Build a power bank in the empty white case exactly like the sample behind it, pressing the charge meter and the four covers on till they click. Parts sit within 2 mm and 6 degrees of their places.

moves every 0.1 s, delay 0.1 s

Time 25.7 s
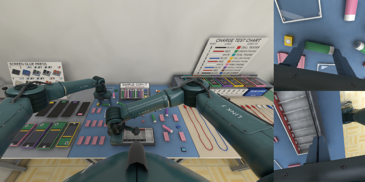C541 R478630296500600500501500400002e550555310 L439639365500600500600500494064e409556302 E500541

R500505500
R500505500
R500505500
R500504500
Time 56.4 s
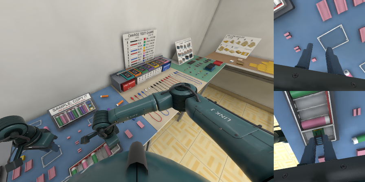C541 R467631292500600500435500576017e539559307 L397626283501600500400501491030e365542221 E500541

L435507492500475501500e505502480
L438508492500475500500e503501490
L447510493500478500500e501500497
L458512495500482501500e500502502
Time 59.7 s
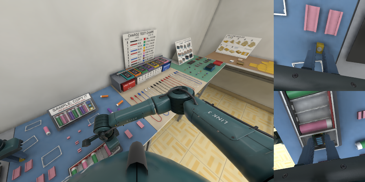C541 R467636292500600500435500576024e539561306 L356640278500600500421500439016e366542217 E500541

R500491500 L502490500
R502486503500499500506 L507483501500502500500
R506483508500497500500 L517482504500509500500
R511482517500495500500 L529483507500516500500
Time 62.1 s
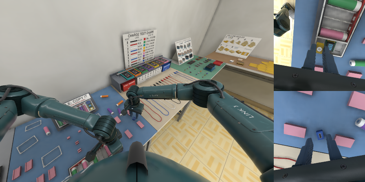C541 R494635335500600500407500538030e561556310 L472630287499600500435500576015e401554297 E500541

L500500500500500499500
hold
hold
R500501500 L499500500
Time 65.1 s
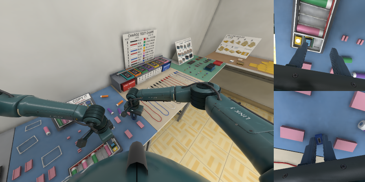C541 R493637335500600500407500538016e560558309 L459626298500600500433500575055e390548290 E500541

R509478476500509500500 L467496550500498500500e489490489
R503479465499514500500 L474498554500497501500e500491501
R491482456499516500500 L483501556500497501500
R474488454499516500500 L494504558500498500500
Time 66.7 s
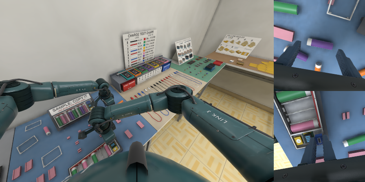C541 R462631297500600500435500576016e536560306 L451634349500600500428500570080e402550299 E500541

R500500500
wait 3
R500501499 L500503500
R500502499500499500500 L500505501
R500503499 L499506501
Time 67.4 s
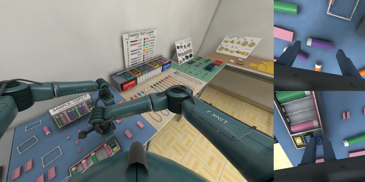C541 R462631297500600500436500577016e536560306 L451634349500600500428500570080e402551299 E500541

R500504500 L499505501
R500504500 L500506500
R500503500 L500506500
R500503500 L500506500
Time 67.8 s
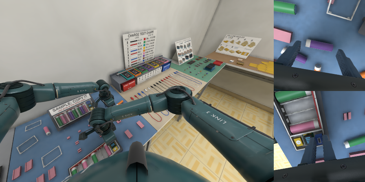C541 R463632297500600500435500576016e536561306 L451637349500600500428500570080e403552299 E500541

R500503500 L500505500
R500502500 L500505500
R500501500
R500501500
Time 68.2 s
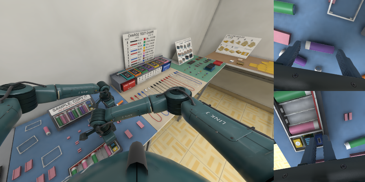C541 R462634297500600500435500576016e536561306 L451639349500600500428500570080e403553299 E500541

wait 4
R500500499
hold
hold
hold
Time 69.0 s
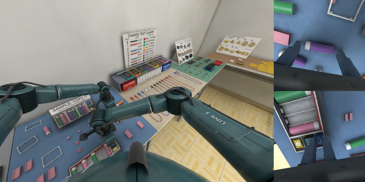C541 R462634297500600500435500576016e536561305 L451639349500600500428500570080e403553299 E500541

hold
hold
R500500501
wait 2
R500500500500500500507 L500500500500500501482
hold
L500500500500500500500
hold
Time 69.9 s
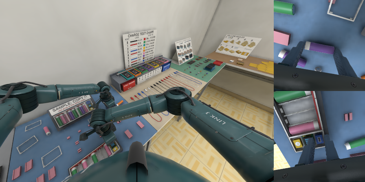C541 R462634297500600500435500576023e536561305 L450639349499600500428500570065e404553299 E500541

hold
hold
R501492500e500493502 L500492499
R504485500500500500540e503489504 L501484497500502500500
R515483500500502500540e516489507 L503482493500513500500
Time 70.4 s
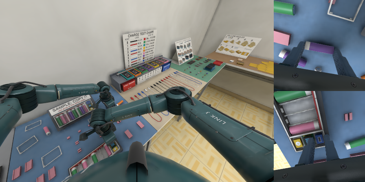C541 R463633297500600500435500576023e536560306 L450638349500600500428500570064e403553299 E500541

R528484500500504500540 L505485488500527500500e495488499
R542487501500506500540 L508487483500538500500
R552491502500507500536 L509488478500545500500
R557495501499507500500 L510491474499547501500
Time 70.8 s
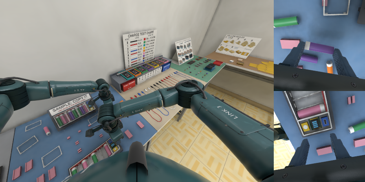C541 R474626297500600501439500580053e548555309 L453631344500600501458500591064e400548298 E500541

R558496501499507500500 L511492474499547501500
R559498501500506499500 L511493473500548500500
R557499501500506499500 L511494472500549500500
R549499501500505500500e548492486 L511495471499548501500e498492499
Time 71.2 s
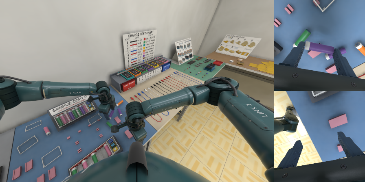C541 R496624298499600500447500585080e573553308 L457628334500600500520500598064e397545296 E500541

R540499501500504500500e539492486 L512495471499548501500e500491501
R527499500e525496489 L512496471500548500500e501494501
R515499500e512496494 L512497470500547500500e502495501
R507500500e505499497 L512498469499547501500
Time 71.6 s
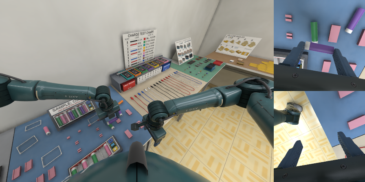C541 R517623298499600500453499588080e591550303 L462625320500600501586500551064e396542296 E500541

R502500500e501501499 L513498469499548501500
Re499501500 L513498469499548500500
L513498469500548500500
L513499467500548501500
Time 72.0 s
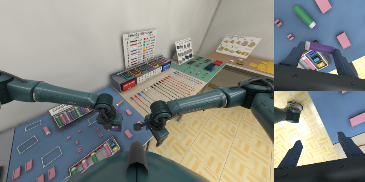C541 R519623298500600500453500588080e592549302 L468624306500600500598500480064e399540298 E500541

L514499466499548501500
L514499466499547501500
L514500466500546500500e523496511
L512501469500537500500e524495511
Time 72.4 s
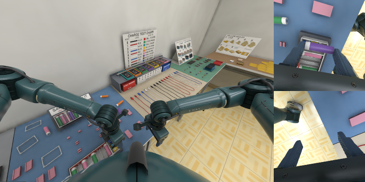C541 R519623298500600500453500588080e592549302 L474623291500600500559500419064e406539302 E500541

L510501474499527500500e520498509
L508500482499514500500e515502506
L505501487
L502500494500500500500
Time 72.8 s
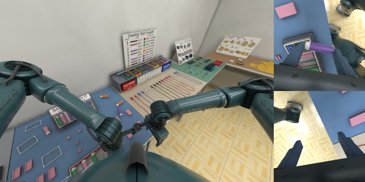C541 R519623298500600500453500588080e592549302 L479623280500600500521500402064e415538306 E500541

hold
L500500500500500500500
hold
hold
B501500506
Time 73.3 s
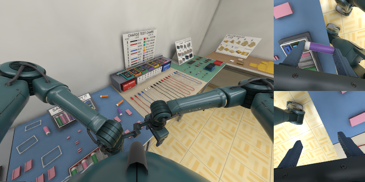C541 R519623298500600500453500588080e592549302 L479623278500600500520500402064e416539306 E500541

B503501517
B506503530
B508504542
B510504552
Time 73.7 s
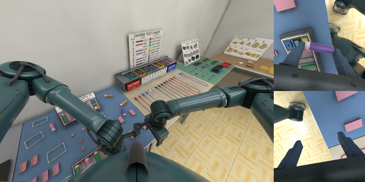C541 R519623298500600500453500588080e594549300 L479623278500600500520500402064e417539307 E500541

B512504560
B513505566
B513506571
B514507575
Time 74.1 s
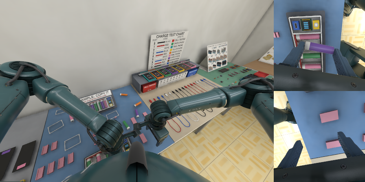C541 R519623298500600500453500588080e595549298 L479623278500600500520500402064e418539308 E500541

B514506575
B514506574
B513506571
B512506566
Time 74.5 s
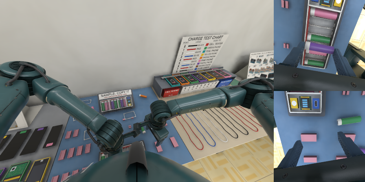C541 R519623298500600500453500588080e595549299 L479623278500600500520500402064e418539307 E500541

B511505559
B510504549
B508503538
B505502526
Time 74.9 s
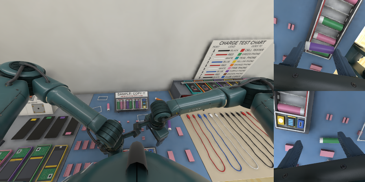C541 R519623298500600500453500588080e594549300 L479623278500600500520500402064e417539307 E500541

B502501515
R500500500500500500500
hold
hold
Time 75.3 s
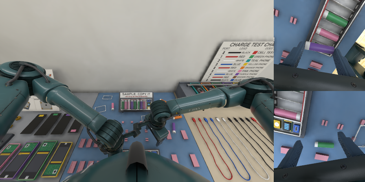C541 R519623298500600500453500588080e592549302 L479623278500600500520500402064e416539306 E500541

hold
R506501503500504500500 L507501498500504500500
R514502507500508500500 L516504495500508500500
R524502513500513500500 L523507494500511500500
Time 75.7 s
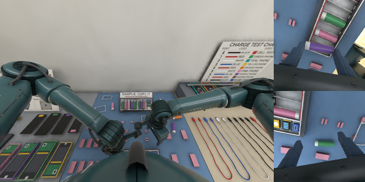C541 R521623299500600500457500590080e594549302 L482623278500600500516500401064e418539307 E500541

R532502517500517500500 L525510493500512500500
R541503521500522500500 L517512495500509500500
R546505524500525500500 L508511498500505500500
R547507525500525500500e528496474 L502507499
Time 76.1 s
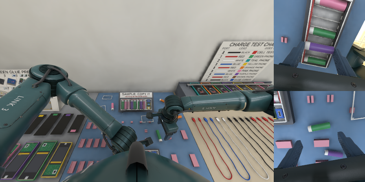C541 R536624308500600500484500599080e605549293 L490628275500600500502500400064e429543310 E500541

R544509524500524500500e522495478
R535512519500521500500e514501484
R525514513500516500500
R515514508500509499500
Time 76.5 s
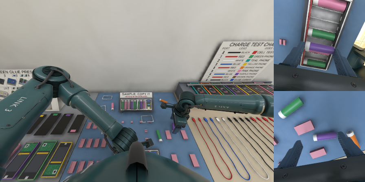C541 R553629317500600500518501598080e615548284 L490629275500600500501500400064e430544310 E500541

R506512503
R501507500
R500502500501500500500
hold
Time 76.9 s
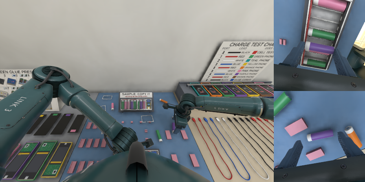C541 R556633318500600500523500597080e616550282 L490629275500600500501500400064e430544310 E500541

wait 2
R500501500 L501501500
R500503501 L502503500500499500500
R501505501 L502504500
R501506500 L501504500500499500500
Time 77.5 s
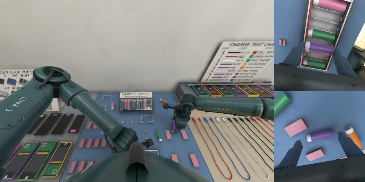C541 R556634319500600500523500597080e616550282 L490630275500600500502500400064e431545310 E500541

R501506500 L501504500
R500506500 L500505500
R500505500499500500500 L500505500
R500505500 L500504500
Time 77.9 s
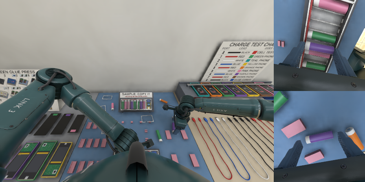C541 R556636319500600500523500597080e616552283 L491632275500600500503500400064e431546310 E500541

R500505500 L500503500
L500502500
hold
R500500500
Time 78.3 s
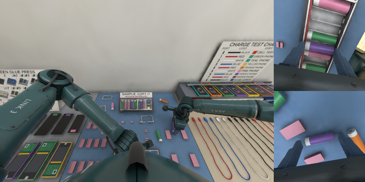C541 R556638319500600499523501597080e615552283 L491633275500600500503500400064e431547310 E500541

R500500500500500500482 L500500500500500500508
hold
hold
hold
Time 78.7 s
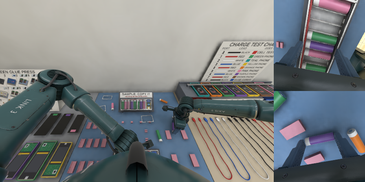C541 R556638319500600499523501597065e615553283 L491633275500600500503500400072e431547310 E500541

hold
hold
R499492499 L499493501
R498484498500498500500 L496487503500499500507
R495482496501488500500 L490487509500491500500
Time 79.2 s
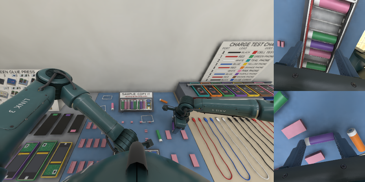C541 R556636318500600499523501597065e615552283 L490631276500600500503500400072e431546310 E500541

R489484492500477500500 L483490515500480500500
R484486487500466500500e496491506 L475491523500469500500
R479487483500457500500e494489509 L468492531500461500500
R477488481500454500500 L464493537501456499500
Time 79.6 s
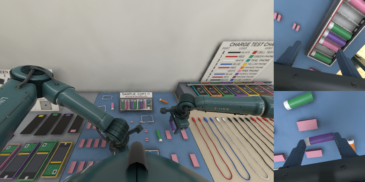C541 R550629314500600500482500598065e615549283 L481627284500600500538500407079e419542307 E500541

R476490480500453500500 L463494541501453500500
R476492480500454499500 L465496542500453500500
R475493479500454499500e483495517 L467497543500453500500
R474494479499453500500e483495517 L470498544500453500500
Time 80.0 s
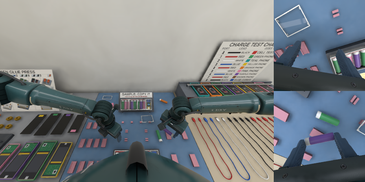C541 R540625305500600500422500563065e611547289 L466625302500600500589500455079e398540297 E500541

R474495479499453500500e480495518 L474498544500453500500e486498491
R475496479500454500500e477496518 L479499543501453500500e494499496
R475497479500454500500e475496518 L481500544501453500500e498502500
R475499479500454500500e473497518 L485502543500453499500e505504503
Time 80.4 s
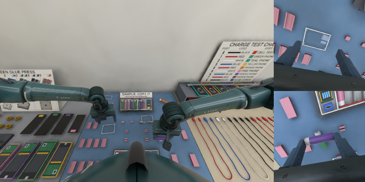C541 R529623295501600500400501496065e602544297 L455624321500600500597500526079e392540292 E500541

R474499479500453501500e470497517 L489502544500453499500
R475500479500453500500e469499516 L493503543501454500500
R476501480500454500500e466498515 L496504542501453500500
R476503481500454500500e466497514 L499506540501453500500
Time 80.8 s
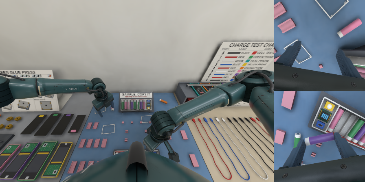C541 R518624286501600500428501431065e589544304 L450627340500600500555500583079e396543295 E500541

R477504481499454500500e464500511 L501507538500455500500
R480506483499457500500 L504508534501459500500
R484509486500463500500 L505511526501465500500
R489511491500477501500 L504511517501478500500
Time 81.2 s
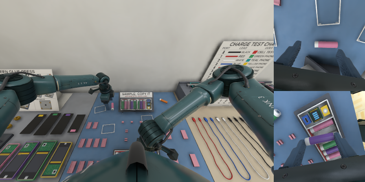C541 R509625278501600500486500401065e573542309 L451629356500600499492501600079e406546301 E500541

R494511495500491501500 L502512508501492500500
R498507498500498500500 L501508503
hold
hold
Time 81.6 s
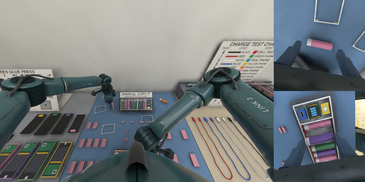C541 R506628276500600500501500400065e568545310 L452633359500600500479500598079e410549303 E500541

L500500500500500500500
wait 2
R501500500
R501502500 L501502500
R502504500 L501504500
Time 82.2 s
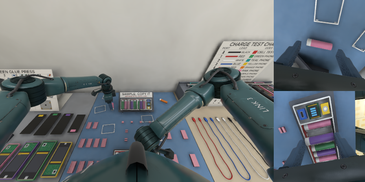C541 R506628276500600500501500400065e568545310 L452633359500600500479500598079e411549303 E500541

R502505499e500501500 L501506501
R502505499e499500500 L501506501
R502504500 L501506500
R501504500 L500506500
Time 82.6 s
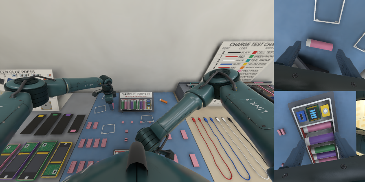C541 R507631276500600500501500400065e568546310 L452635360500600500479500598079e412551304 E500541

R500505500 L500505501
R500505500 L500505500
R500504500 L501505500
R500503500 L500504500
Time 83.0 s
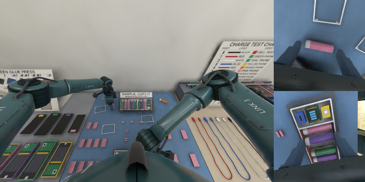C541 R507633276500600500501500400065e568547310 L452638360500600500479500598079e412552304 E500541

hold
hold
R500500500500500500508 L500500500501500500483
hold
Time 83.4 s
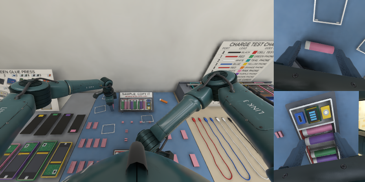C541 R507633276500600500501500400065e568548310 L452639360500600500479500598079e413553304 E500541

hold
hold
hold
hold
R501491502500499500500 L500491499
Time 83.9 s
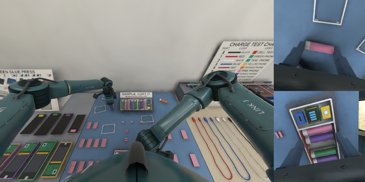C541 R507633276500600500501500400073e568548310 L452639360500600501479499598065e412553304 E500541

R504483506500499500508 L500482496500502500500
R514483517500497500500 L500480490500511500500
R525486530500495500500 L500482484499521500500
R534491542500494500500 L501483477499531500500
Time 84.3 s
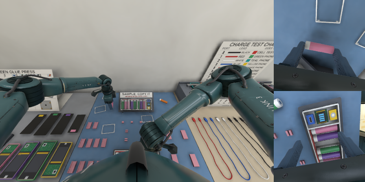C541 R512627282500600500504500400081e573543310 L452632357500600501491499600065e409549303 E500541

R538498547500493500500e546482482 L501485469500538500500
R537506545500492500500e537489483 L501488466500540501500e480487489
R532512539500493500500e526497487 L503491465499540501500e483488491
R520516525500496500500 L505492463499542501500e486490491
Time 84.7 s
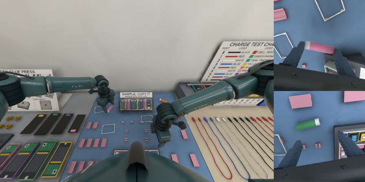C541 R527628301500600499515500401081e592536303 L453626344500600501545499589065e400544298 E500541

R509516512 L506494458499546501500e485493489
R503509503501499499500 L508494456500548500500e488494490
L511495455499548500500e491494493
L513497455499548501500e496494497
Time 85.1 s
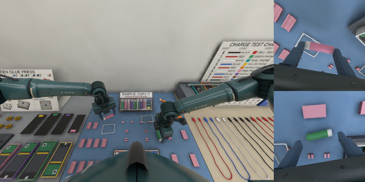C541 R531633306500600500518500402081e595537301 L456623325501600501592499538065e394540294 E500541

L515498454499549501500
L517499455500549501500
L518500455500549501500
L520502455499549500500
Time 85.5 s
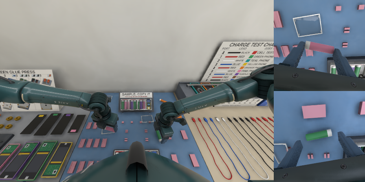C541 R531633306500600500518500402081e595537301 L463622305500600501594500465065e394539294 E500541

L522503456499549500500e522499515
L523505456499549501500e531499520
L524506458500548501500e538503521
L521508465500543501500e537505519
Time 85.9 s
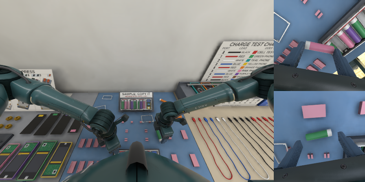C541 R531633306500600500518500402081e595537301 L473623285500600500544500410065e403538300 E500541

L516510473499535500500e533506514
L510512483499521500500e521508508
L506512491500508500500
L502507497
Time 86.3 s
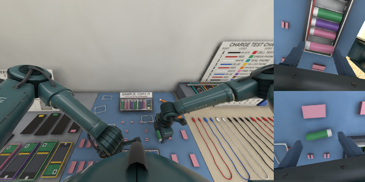C541 R531633306500600500518500402081e595537301 L479628275500600500502500400065e417542307 E500541

hold
hold
hold
hold
R500502500 L501501501
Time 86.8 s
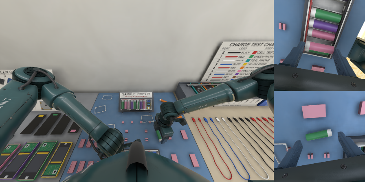C541 R531633306500600500518500402081e595537301 L479629275500600500502500400065e419544307 E500541

R500504500 L501503501
R500505501 L500504501
R500505501 L500505501
R500506500500500501500 L500505500
